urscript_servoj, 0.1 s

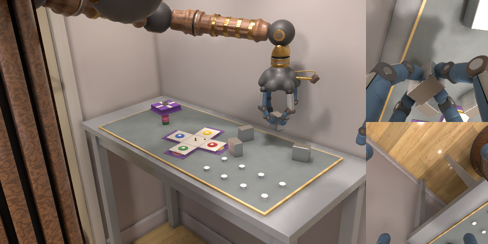R joints 91 106 -109 117 96 -66 -68, 482 -573 241, 0 0 -100, 0 100 0, 195, tips 0 -110 179, 109 0 179, 0 109 179, -109 0 179. L joints 10 73 -92 73 -106 84 -46, 726 -74 108, 0 1 -100, -35 -94 -1, 43, tips 0 29 178, 21 0 179, -1 -33 179, -22 0 178. Torso joints 388. Camera -241 -773 598, 57 72 -39, 76 -64 -7
servoj([1.5876, 1.8435, -1.9107, 2.0471, 1.6697, -1.1484, -1.1789]) # right
rq_move(0) # right
set_thumb([0.000, -0.110, 0.179]) # right
set_index([0.109, 0.000, 0.179]) # right
set_middle([0.000, 0.109, 0.179]) # right
set_ring([-0.109, 0.000, 0.179]) # right
servoj([0.1824, 1.2688, -1.5997, 1.2802, -1.8572, 1.4641, -0.8114]) # left
rq_move(199) # left
set_thumb([0.000, 0.029, 0.178]) # left
set_index([0.021, 0.000, 0.179]) # left
set_middle([-0.001, -0.033, 0.179]) # left
set_ring([-0.022, 0.000, 0.178]) # left
set_torso([0.388])

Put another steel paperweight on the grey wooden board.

servoj([1.5880, 1.8437, -1.9102, 2.0487, 1.6696, -1.1479, -1.1777]) # right
servoj([0.1600, 1.2510, -1.6120, 1.2451, -1.8713, 1.4310, -0.8322]) # left
rq_move(219) # left
set_thumb([0.000, -0.001, 0.160]) # left
set_index([-0.022, -0.001, 0.146]) # left
set_middle([0.000, 0.013, 0.148]) # left
set_ring([0.019, -0.001, 0.147]) # left
